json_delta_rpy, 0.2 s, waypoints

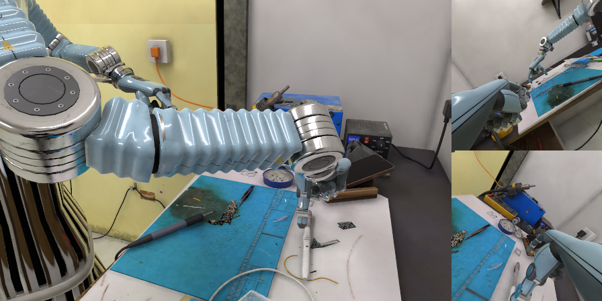R 544 -347 49, 0 0 -100, 76 65 0, 67, tips 16 27 127, 17 152 127, 7 69 81, -9 62 71, -21 60 63. L 347 11 115, 0 -25 -97, -68 71 -18, 0, tips 34 -119 85, 32 -167 127, 6 -62 69, -9 -58 63, -21 -57 57. Camera 183 -772 378, 37 84 -39, 91 -40 -1

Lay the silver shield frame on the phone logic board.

{"right": {"position": {"x": 4.1, "y": 4.3, "z": 0.7}, "rotation": {"roll": 0.5, "pitch": 0.2, "yaw": 0.0}, "grip": 0.48, "thumb": {"thumb_x": 0.0, "thumb_y": 9.0, "thumb_z": 0.0}, "index": {"index_x": 0.0, "index_y": -12.0, "index_z": 0.0}, "middle": {"middle_x": 0.0, "middle_y": 0.1, "middle_z": 0.0}, "ring": {"ring_x": -0.8, "ring_y": 1.2, "ring_z": 0.9}, "little": {"little_x": 0.4, "little_y": -0.5, "little_z": -0.6}}, "left": {"position": {"x": 0.0, "y": 0.1, "z": 0.0}, "thumb": {"thumb_x": 0.0, "thumb_y": 0.1, "thumb_z": 0.0}, "index": {"index_x": -0.1, "index_y": 0.0, "index_z": 0.0}, "middle": {"middle_x": 0.0, "middle_y": 0.0, "middle_z": -0.2}, "ring": {"ring_x": -0.3, "ring_y": -0.3, "ring_z": -0.1}, "little": {"little_x": 0.6, "little_y": 0.0, "little_z": 0.4}}}
